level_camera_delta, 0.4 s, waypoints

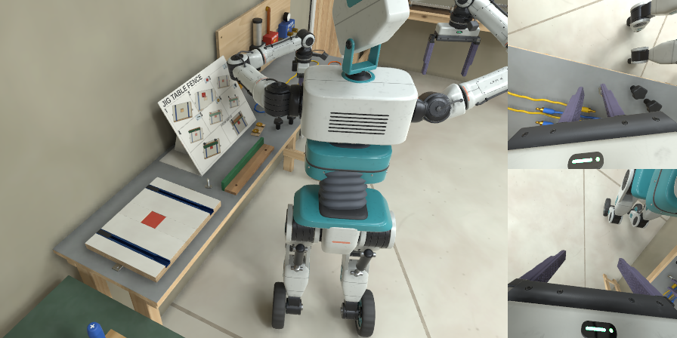R 681 672 1370, 0 100 -1, -100 0 10, 128. L 202 900 1596, 0 100 0, -11 0 -99, 42. Base. Camera 965, 0 63 77, 100 0 0

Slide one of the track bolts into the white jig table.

R500500500 L478501484500502500500 B500500500
